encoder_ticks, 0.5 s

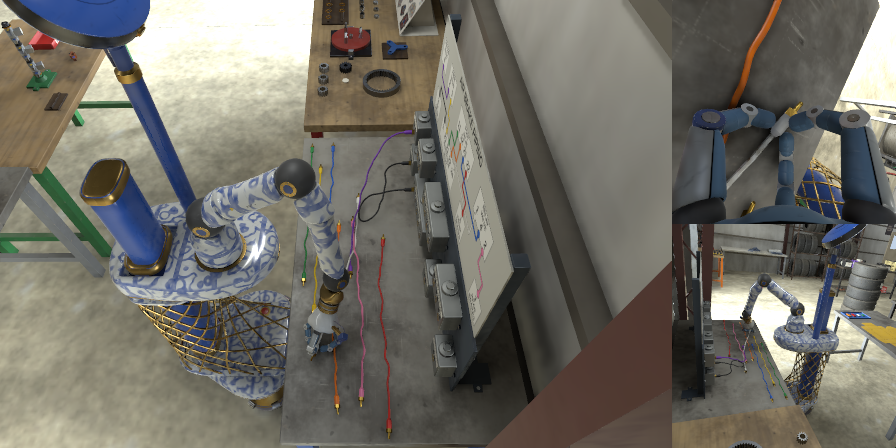R joints 5 48 -18 119 131 -29 23, 360 -262 8, -25 -52 -82, -95 -1 30, 20, tips 0 -19 132, 13 7 129, -15 12 133. Torso joints 572. Base. Camera 475 -745 1305, -4 59 -81, 100 3 -3
2099,2599,1844,3399,3543,1719,2312,20,0,-19,132,13,7,129,-15,12,133,572,0,0,2048

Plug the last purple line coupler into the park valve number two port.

2113,2560,1852,3419,3537,1723,2285,29,0,-25,133,17,10,132,-18,11,132,572,0,0,2048
